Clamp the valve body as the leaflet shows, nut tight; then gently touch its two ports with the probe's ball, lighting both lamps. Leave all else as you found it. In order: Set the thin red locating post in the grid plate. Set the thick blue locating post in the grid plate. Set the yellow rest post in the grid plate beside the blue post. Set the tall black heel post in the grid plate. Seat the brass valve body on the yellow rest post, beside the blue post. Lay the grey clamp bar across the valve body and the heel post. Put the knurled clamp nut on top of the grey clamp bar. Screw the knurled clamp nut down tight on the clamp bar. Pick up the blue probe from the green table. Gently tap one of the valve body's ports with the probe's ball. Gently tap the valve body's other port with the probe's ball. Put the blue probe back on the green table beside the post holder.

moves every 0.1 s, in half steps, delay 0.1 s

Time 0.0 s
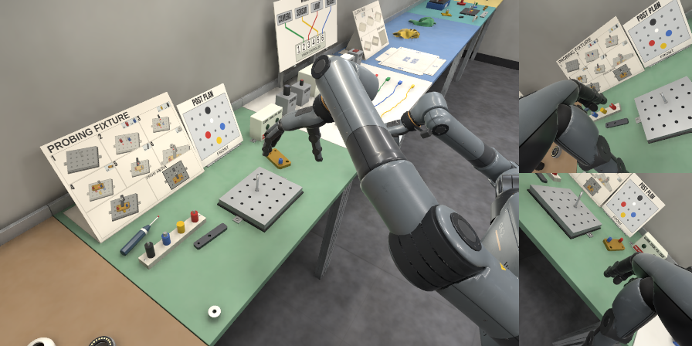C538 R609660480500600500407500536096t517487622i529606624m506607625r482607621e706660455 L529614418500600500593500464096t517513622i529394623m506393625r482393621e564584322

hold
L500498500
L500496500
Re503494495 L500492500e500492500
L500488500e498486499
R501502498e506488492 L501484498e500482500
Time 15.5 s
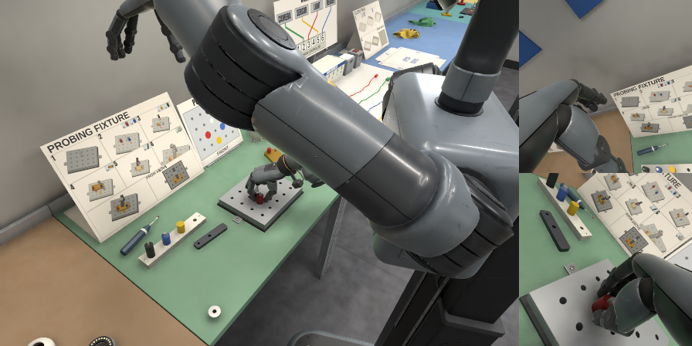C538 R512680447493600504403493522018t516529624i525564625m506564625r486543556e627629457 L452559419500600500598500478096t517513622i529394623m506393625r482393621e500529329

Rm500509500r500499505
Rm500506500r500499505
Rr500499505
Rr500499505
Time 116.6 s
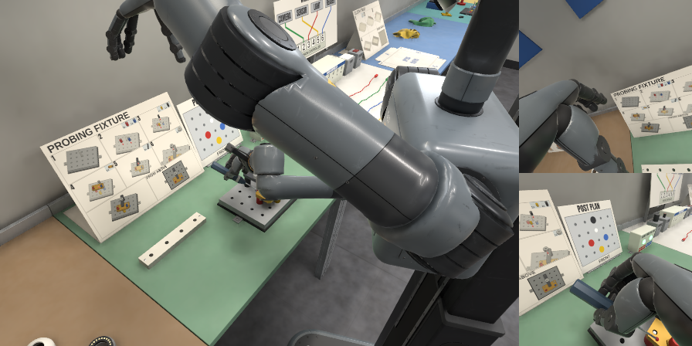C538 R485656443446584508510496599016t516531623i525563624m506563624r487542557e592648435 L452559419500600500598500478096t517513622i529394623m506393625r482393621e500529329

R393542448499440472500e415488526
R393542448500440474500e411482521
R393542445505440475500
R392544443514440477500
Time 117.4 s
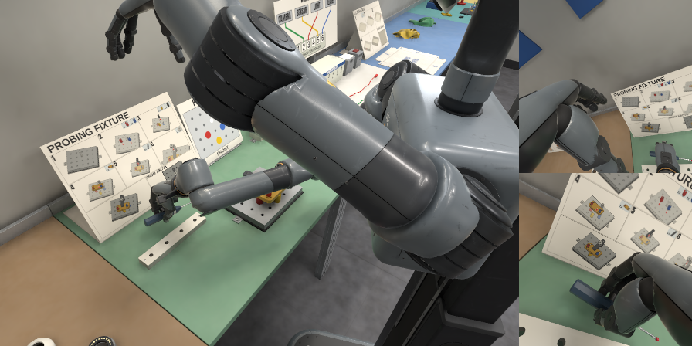C538 R440676418488599492428497569015t516531623i525563624m506563624r487542557e551637439 L452559419500600500598500478096t517513622i529394623m506393625r482393621e500530329

R417542456515452486500e410428470
R437540469510464489500e434446449
R466536481504480495500
R490534492t503520493i499491497m500490496r500501500
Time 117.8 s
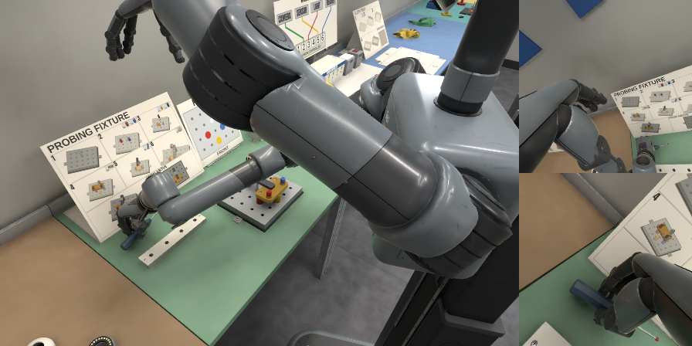C538 R424685410501600500410501543015t516531623i525563624m506563624r487542557e531622432 L452559419500600500598500478096t517513622i529394623m506393625r482393621e500529329

R502524499t501507498i500497499m500497499r500501500
Rt500499500i500501500m500501500r500499500
Rt500499500i500501500m500501500r500499500
Rt500499500i500502500m500502500
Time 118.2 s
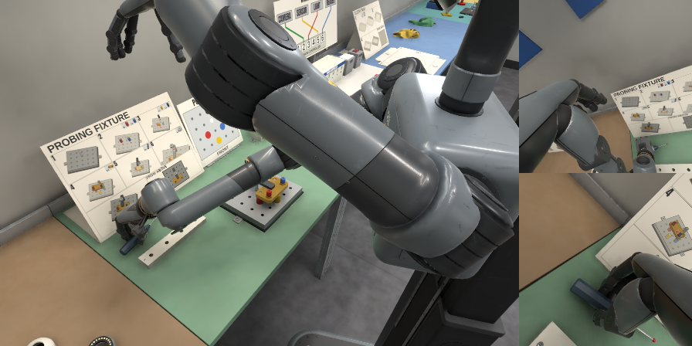C538 R424688410500600500409500542019t516529623i525564624m506564624r487542557e530621429 L452559419500600500598500478096t517513622i529394623m506393625r482393621e500529329

Rt500498500i500503500m500502500
Rt500495500i501506500m500506500r500500502
Rt500494500i501507500m500507500r500499505
Rt501494500i501506500m500507500r500499505
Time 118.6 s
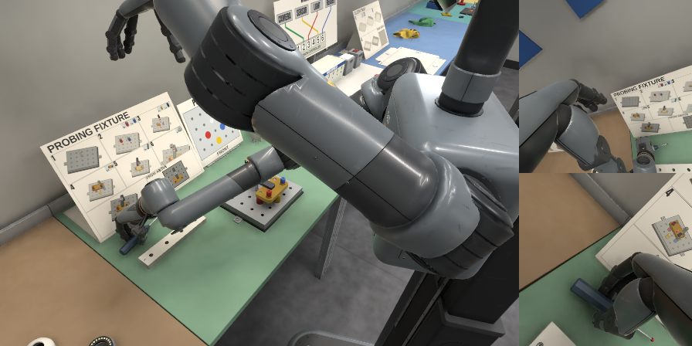C538 R424688410500600500409500542025t516526623i525568624m506568624r487542558e530621429 L452559419500600500598500478096t517513622i529394623m506393625r482393621e500529329

Rt501495501i500505501m500505500r500499506
Rr500499505
Rt500500501m500501500r500500504
R500502500t500507499i500498500m500497500r500500501
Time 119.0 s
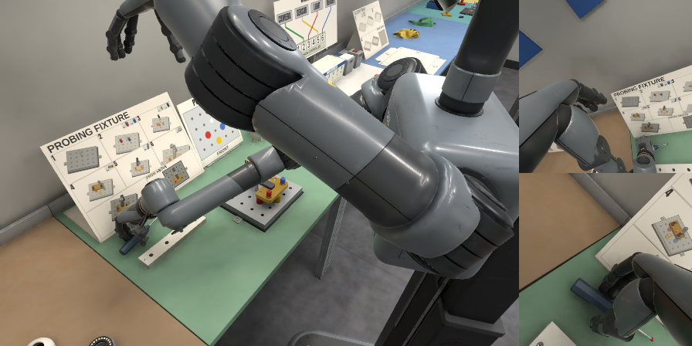C538 R424688410500600500409500542036t517521624i526573625m506574624r487540565e530621429 L452559419500600500598500478096t517513622i529394623m506393625r482393621e500529329

Rt501513498i500495499m500494499r500500498
Rt501516496i499493498m500493498r500500497
Rt500496501i500499500m500500501r500500501
Rt499490502r500500503
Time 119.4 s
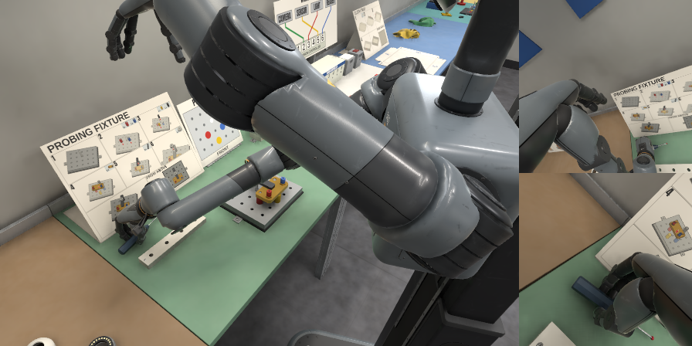C538 R423688410500600500409500542019t518533622i526569624m506568623r487540564e530621429 L452559419500600500598500478096t517513622i529394623m506393625r482393621e500530329

Rt499488502m500503501
R500500500t499492501
R500498500
R500488500t500496500
